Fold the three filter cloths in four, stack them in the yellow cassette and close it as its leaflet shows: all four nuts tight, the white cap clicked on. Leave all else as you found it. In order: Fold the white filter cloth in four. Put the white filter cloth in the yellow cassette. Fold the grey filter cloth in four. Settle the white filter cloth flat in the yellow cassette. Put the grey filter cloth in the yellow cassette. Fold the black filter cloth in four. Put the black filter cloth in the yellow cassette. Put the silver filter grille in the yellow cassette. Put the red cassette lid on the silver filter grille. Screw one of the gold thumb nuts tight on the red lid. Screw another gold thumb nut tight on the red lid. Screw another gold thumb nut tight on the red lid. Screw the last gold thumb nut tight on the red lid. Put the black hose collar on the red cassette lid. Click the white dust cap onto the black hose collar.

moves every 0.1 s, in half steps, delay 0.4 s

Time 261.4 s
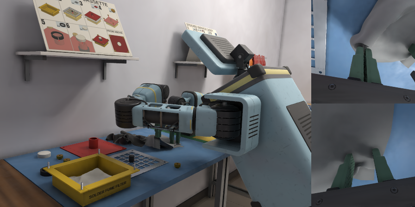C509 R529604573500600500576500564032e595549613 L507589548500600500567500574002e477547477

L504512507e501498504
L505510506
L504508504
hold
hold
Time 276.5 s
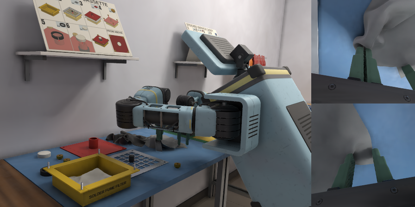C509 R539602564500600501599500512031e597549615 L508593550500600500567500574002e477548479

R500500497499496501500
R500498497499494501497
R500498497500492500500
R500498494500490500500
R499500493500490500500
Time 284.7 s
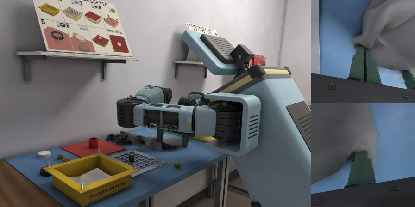C509 R541604563500600500592500539000e598551615 L509593549497600497567504574002e478547481

R510506508500492497500 L503500500494500505500e505488512
R508506509500492500500 L503500500494500505500e505482512
R509506510500492500500 L506500500494500505500e506478513
R509506510501494499500 L506500500494500505500e506482513
R509506510500494497500 L504500502494500505500e508482515
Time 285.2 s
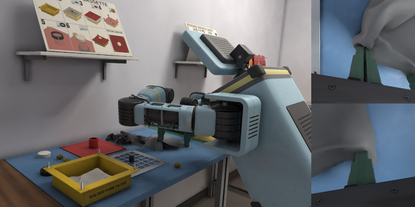C509 R544604564501600500589499545000e600551616 L510593549494600494567509574002e479546484

R509506510500492497500 L503502500494500505500
R509506510500492500500 L506502500494500505500
R509506510500494500500 L504502499494500505500e507484510
R509506510500494497500 L506502500e508478512
R511506512500492497500 L506504500497500503500e507484510
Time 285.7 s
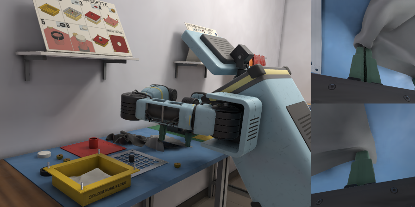C509 R545604566501600500586500551000e603551618 L511593549489599489566516573002e481541487

R509506513501492499500 L506508500e505494509
R509506513501494499500 L507508502
R509506513500494497500 L507510502
R509506513499492499500 L508512500
R509506516500492500500 L508510503
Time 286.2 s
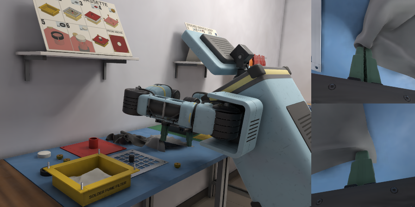C509 R547604569500600500582500557000e606551619 L513594549486598485566521572002e483538490

R509506516501494499500 L508510503
R509506513501494499500 L507510502
R508506512500492497500 L506510500
R508506512500494497500 L506508500501500499500
R508506512501496499500 L507508502
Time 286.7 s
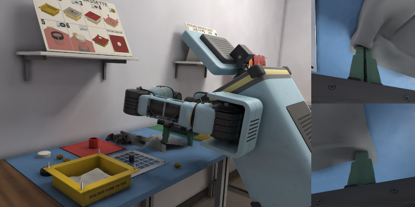C509 R549604572500600500578500563000e609550621 L516596550486598485566520572002e483539492

R508506512500496500500 L506508503503500497500
R507506510500496500500 L504508502504500496500
R505506509501496499500 L504506502506500495500
R505506509501496499500 L504506502506500495500
R505506509500496497500 L504506502504500496500
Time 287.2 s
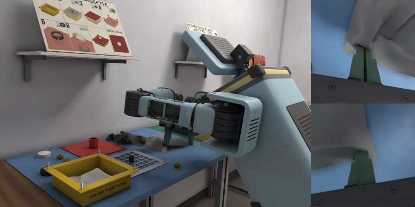C509 R550604574500600500574500567000e612550622 L518599550487598486566519573002e484541492

R505506509 L504506502504500496500
R504506510501498499500 L503506503506500495500
R504506510501496499500 L504506504506500495500
R505506509 L506506503504500496500
R505506509500496500500 L507506502504500496500
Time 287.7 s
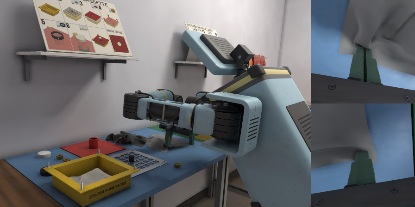C509 R551604576500600500572500570000e613550622 L519600551491599491567512573002e482543490

R505506509 L506506503506500495500
R505506509500496497500 L504506502506500495500
R504506507 L504506502504500496500
R504506507500498500500 L503506503503500497500e497514494
L501504501503500497500e497514494
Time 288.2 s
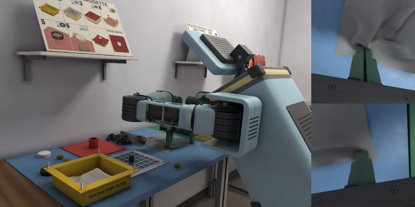C509 R552604578500600500569500572000e615550623 L521602552496600497567505574002e481545488

R503506506 L501502501
hold
hold
R501506504501500499500
hold
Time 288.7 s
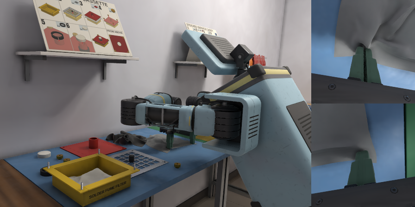C509 R553604579500600500568500574000e616550623 L522603552499600500567500574002e480548486

hold
L500502500
L500504500
R501506501 L500506500
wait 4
L499506499499500499510
L497506497499500499506
L496504496500500500503
L497500497
L494502497500500500508
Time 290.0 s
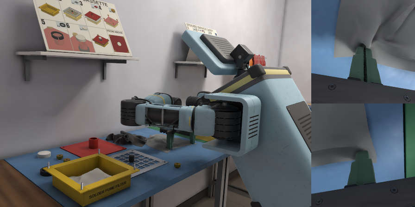C509 R553604579500600500568500574000e616550623 L522603552499600501567500574002e480548486

L494504497
L496504496500500500505
L496504496
L494504497500500500505
L494506497
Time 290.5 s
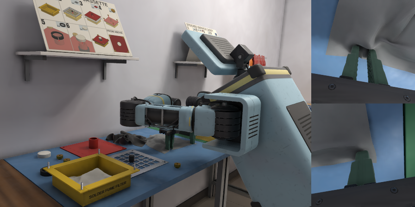C509 R553604579500600500568500574000e616550623 L521604551500600500567500574017e480549485

L496506496500500500506
L496506496
L496504496
hold
hold
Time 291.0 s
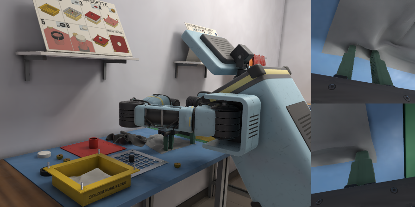C509 R553604579500600500568500574000e616550623 L520605550500600501567500574032e479549483

L499506499
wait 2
R501502501 L499502499
R501500501 L497496497
R500496500 L497490497
R499490499 L499484499499502499503
R496488498 L496484496499502499503
R496490498 L492486491
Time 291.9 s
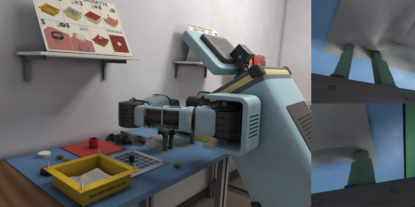C509 R553604579500600500568500574000e616550623 L519605550500600501567500574032e479549483

R497492497499498499500 L488490484
R497494497 L484496479
R496496498500500500500 L483498478
R494498497 L483500478
R496498496 L485502484
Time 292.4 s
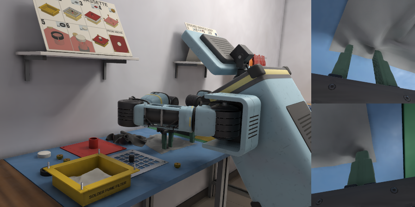C509 R552602579501600500568499574000e615549623 L518601548500600500568500573035e478547480

R497498497 L491506490
R499500499 L496508496
R499502499 L499508499
R499502499 L500506500
L500502500
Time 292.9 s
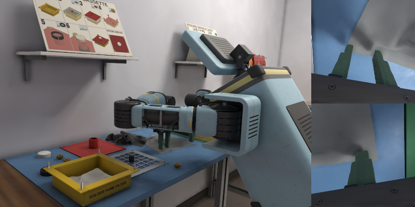C509 R551601578501600500567499574000e613549622 L514601543500600500568500574035e476548474

hold
hold
R500500500500500500510
hold
R500500500500502500500
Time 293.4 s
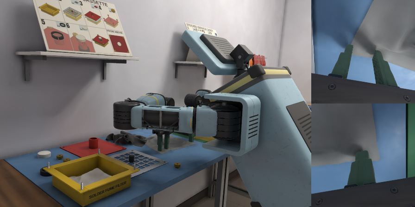C509 R551601577501600500567499574000e613549622 L513602542500600500568500574035e476548474

R500500500500502500507 L501500501500502500500
R500500500500504500500 L501500501500504500500
R500500500500504500509
R500500500500504503500 L501498501500502500500
R500500500500504503509 L501498501500504500500
L501500501
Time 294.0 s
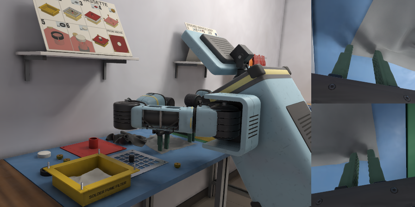C509 R551601577501600500568499573017e613549622 L513602543500600500569500573035e476548474

R501502499500502500500 L500502500501502501500
R501504499500504500500 L500504500501502501500
R500506500 L501504501500502500500
R500508500 L501504501
R500508500500502500500 L500506500500502500500
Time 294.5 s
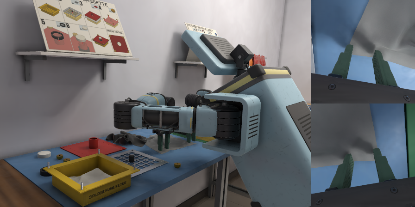C509 R551601577500600500570500571035e614549622 L514602543500600500570500571035e476548475

hold
R500502500 L500502500500502500500
R500502500
hold
hold
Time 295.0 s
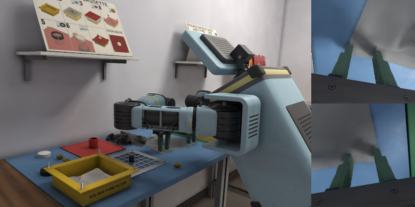C509 R551603577500600500572500569035e614550622 L514603543500600500572500570035e476549475

hold
L500502500
R500504500 L500504500
R500506500 L500506500
R500506500 L500508500
R500506500 L500508500
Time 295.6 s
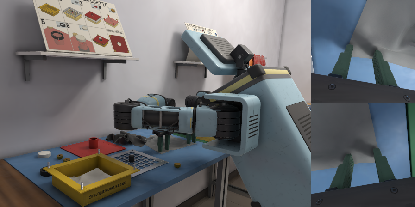C509 R551603577500600500572500569035e614550622 L514604543500600500572500569035e476549475

R500506500 L500506500
R500506500 L500506500
hold
hold
R499506499499500499496 L500506500500500500496
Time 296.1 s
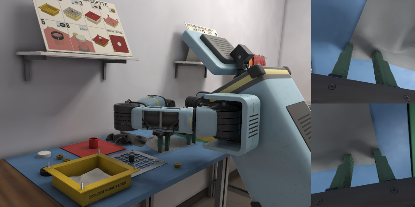C509 R551604577499600500572500569035e614551622 L514605543500600500572500569035e476550475

L501506501
R497506497500500500492 L503506503499500499496
R497506497 L504506504
R497506497500500500496 L503506503500500500495
R496506496 L503506503
R497506497500500500496 L503506503500500500495
R497506497 L503506503
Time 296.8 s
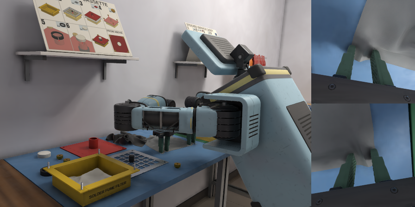C509 R551604577499600500572500569026e613551622 L514605543500600500572500569028e476550476

R497506497499500499495 L503506503499500499496
R496506496 L504506504
R497506497501500499496 L504506504500500500496
R497506497
R497506497500500500497 L504506502500500500497
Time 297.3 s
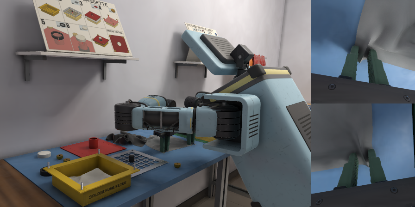C509 R550604576499600500572501569014e612551622 L515605544500600501572500569014e476550477

R497506497 L506506503
R497506497499500499495 L504506504500500500495
R496506496
L501506501
R499506499500500500500
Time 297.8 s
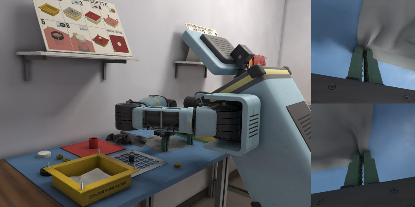C509 R549604575500600500572500569005e611551621 L516605545500600501572500569005e477550478

hold
hold
hold
hold
R503502500500498500500 L506502497499498499500
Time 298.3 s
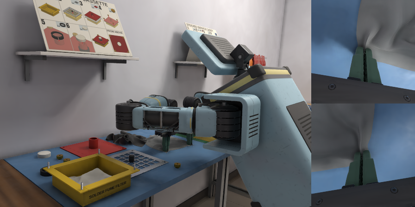C509 R548604575500600500572500569002e610551621 L516605545500600501572500569002e477550478

R506498497500496500500 L510496493499496499500
R510490496499494499500 L516488488499496499500
R514482495499494499500 L522480483500494500500
R520476490500494500500 L528474477499492501500
R525472483500492500500 L533470473497492500500
R528470477 L535468473
R531468475 L535468471
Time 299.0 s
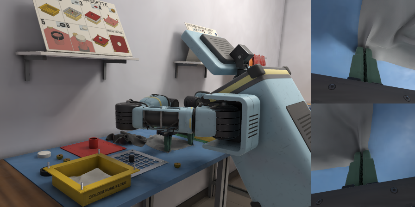C509 R550602574500600500570500572002e611550621 L520603543500600500570500572002e477549478

R530468473 L531468472
R528466475 L528468475
R524462479 L522462480
R518456484 L519458483e503470503
R512454489 L515452489e501468501
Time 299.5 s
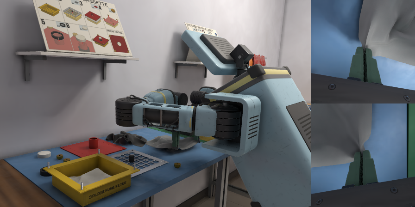C509 R558594568500600500567500574002e612546622 L529594536500600499567501574002e477545478

R507450493e497464494 L509450495e501470501
R504446496 L504446496e501470499
R503446494 L503446497e503468500
R503448494 L504446499
R503446497 L504446499
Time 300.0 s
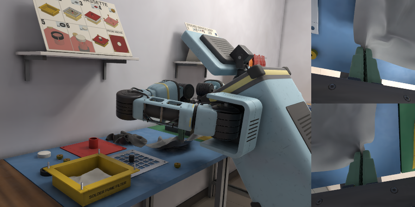C509 R562583564500600500567500574002e612539622 L533582532500600499567500574002e477538479

R501446499 L503446497
R500446500e506454492 L501446499e506454492
R500446500e513442491 L500446500e509442486
R500446500e510452491 L499446501e511448488
R499446501e503466492 L497446503e509468495
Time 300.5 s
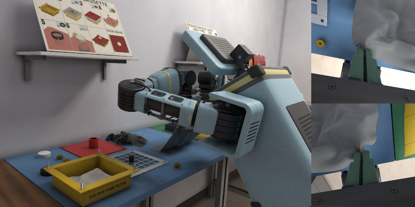C509 R563568563500600500567500574002e612531620 L534568531500600499567501574002e479529479

R496446504 L496446504e509472498
R496446504 L496446504e510472499
R497448503 L497446503
R497454503 L499454501
R497462503 L497462503
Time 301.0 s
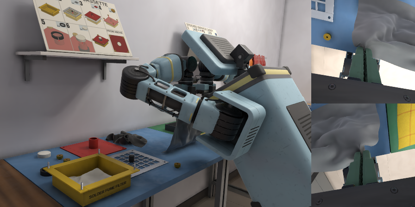C509 R563553563500600500567500574002e613519618 L533553531500600499567501574002e482518477

R497470503 L497472503501500499500
R499480501 L500480503
R499490501 L499490501
hold
R500500500
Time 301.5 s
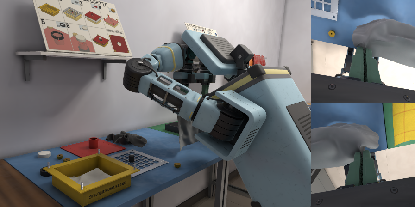C509 R562542564500600500567500574002e613514615 L533542532500600499567500574002e484512477

hold
hold
hold
R500506500 L500504500
R500512500 L501510499
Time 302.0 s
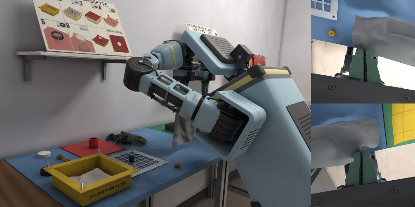C509 R562540564500600500567500574002e613513615 L533540532501600499567500574002e484512477

R500518500 L500518497
R500522500 L499524499501500501500
R499528501e508506506 L497528500
R497530506500502500500e512500505 L494532503
R492528510e514496504 L490530507e496502493
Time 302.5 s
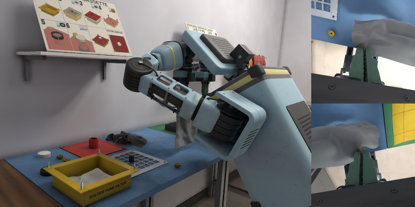C509 R562543564500600500567500574002e613514616 L533542532501600499567500574002e484513477

R487528512e507502502 L487528512e498492489
R482528516e501510504 L481526515e499498493
R481528517 L479526516
R479526519 L479526519
R481526517 L481526517
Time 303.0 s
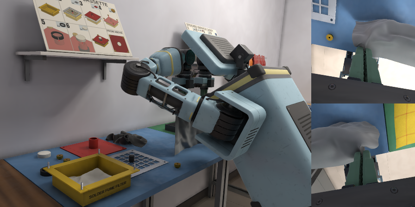C509 R560550566500600500568500574002e615515617 L531550533500600500567500574002e482515476

R481526517501500501500 L481526517
R481526517 L481526517
R481524517 L481524517
R481526517 L481526517
R481526517 L481526517
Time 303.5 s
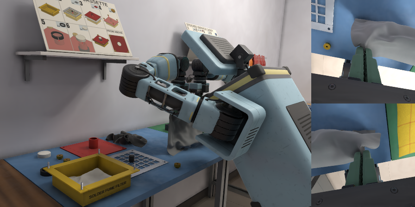C509 R555557570500600500568500574002e613520618 L525557538500600500567500574002e481519476

R481524517 L479524519
R481524517 L479524519
R479524519 L481524517
R479526519 L481526517
R482526519 L478524517
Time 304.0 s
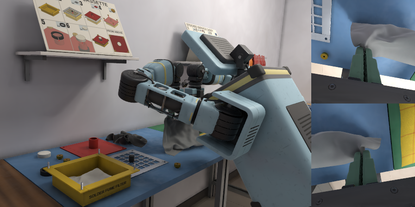C509 R550564575500600500568500574002e612524619 L520564543500600500567500574002e480523478

R482524519 L478524517
R481524517 L481524517
R479524519e493506498 L481526517
R479526519 L479526519e502504509
R481524517 L479524519e502504509
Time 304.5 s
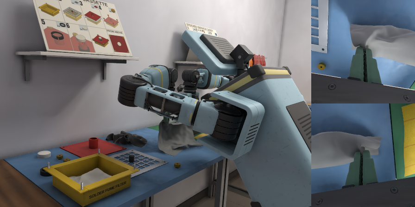C509 R545571580500600500568500574002e610529619 L514571548500600500567500574002e479528479

R481524517 L481522517501500501500
R482522516 L484522515
R487516512 L485518513
R490512509 L490514509
R493510507 L491510505
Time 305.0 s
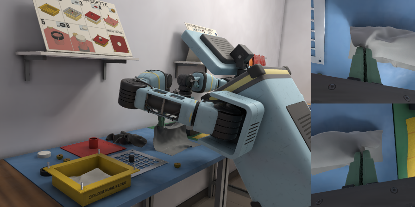C509 R539577585500600500568500573002e608531619 L509577553500600500567500574002e479531481

hold
hold
R500500500
hold
hold
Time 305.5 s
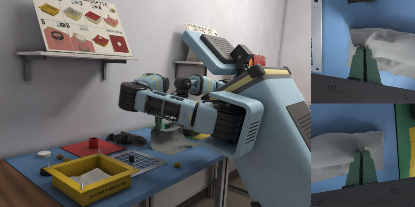C509 R536581587500600500568500573002e607533619 L507581555500600500568500574002e480533482

R504502499 L503500500
R507502496 L507502496
R510502493 L512504495
R515504492 L515506492
R518506490 L518506490
R520508490499498499500 L520506487499498499500
R522508488 L523506487
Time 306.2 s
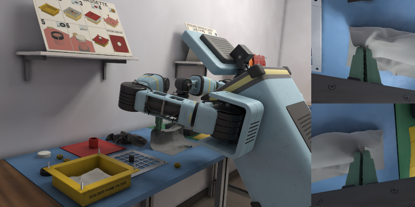C509 R538581587499600500568500574002e608533619 L508581554500600500567500574002e479533482

R522508488 L523508487
R522508488501500499500 L522508488
R522508488 L520508487
R520510487 L520510487
R518512487 L519514488
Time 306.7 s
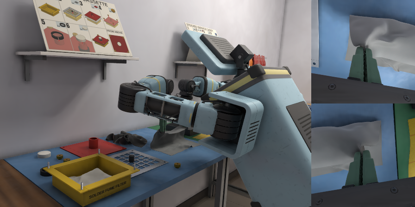C509 R543583584500600500567500574002e611535620 L513583551500600500567500574002e479534481

R516516488 L518516487
R515518489 L515516487
R515518489 L515518487
R513516488 L515518487
R513516488 L513518485e497502494
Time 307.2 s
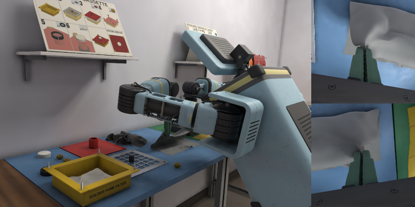C509 R548586580501600500567500574002e613536622 L519586547500600500567500574002e479535481

R513518488 L513518485
R513518488 L513516488
R513520488 L513518488
R512520492 L512520489
R510520493 L510524491
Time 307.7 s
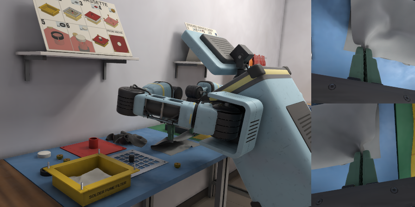C509 R552591577501600500567500574002e614538622 L522591544500600500567500574002e478537480

R507522493 L509524492
R507524493e500506500 L507524493
R507524493 L506524495
R506522495 L506526495
R503520494 L506522497
